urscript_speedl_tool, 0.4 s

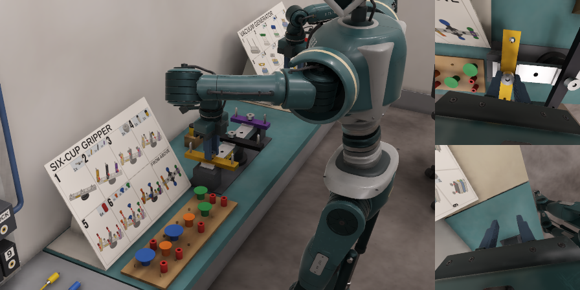R 260 855 1947, 1 100 0, 79 0 -61, 39. L -21 926 1537, 0 100 0, 58 0 82, 25. Base. Camera 1027, 0 50 86, 100 0 0

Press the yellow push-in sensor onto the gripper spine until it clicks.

speedl(in_tool([0.000, 0.000, 0.000, 0.00, 0.00, 0.00]), a=5) # right
rq_move(165) # right
speedl(in_tool([0.000, 0.000, 0.000, 0.00, 0.00, 0.00]), a=5) # left
rq_move(164) # left
set_base([0.000, 0.000, 0.000])
